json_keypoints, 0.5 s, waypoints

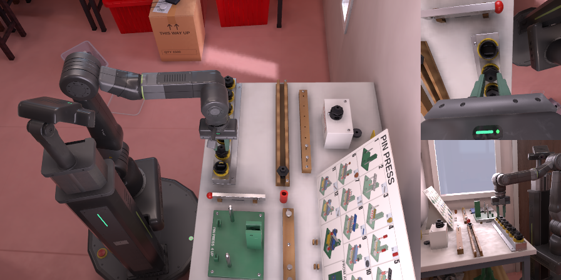R -46 -397 82, 0 0 -100, 22 97 0, 26. Base. Camera -758 -384 1155, 57 1 -82, -13 -99 -11
{"arm": {"points": [-46.4, -397.0, 202.0, -51.3, -419.3, 81.9, -41.0, -374.2, 82.1]}, "base": [0.0, 0.0, 0.000]}

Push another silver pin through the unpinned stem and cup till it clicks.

{"arm": {"points": [-73.8, -450.3, 221.6, -60.3, -477.7, 103.7, -46.9, -437.6, 103.5]}, "base": [0.0, -0.1, 0.000]}
